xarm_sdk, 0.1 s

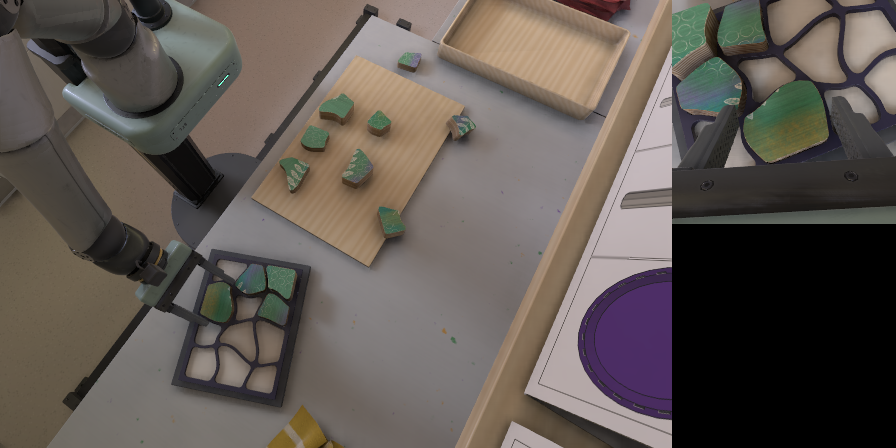R 412 -273 47, 70 5 -71, 7 -100 0, 76. Camera 673 -229 758, -20 26 -94, 85 53 -3
arm.set_servo_cartesian([411.8, -273.2, 46.7, 179.7, -44.4, 4.3])
arm.set_gripper_position(586)

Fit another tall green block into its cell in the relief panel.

arm.set_servo_cartesian([417.2, -263.4, 74.8, 180.2, -44.0, 4.5])
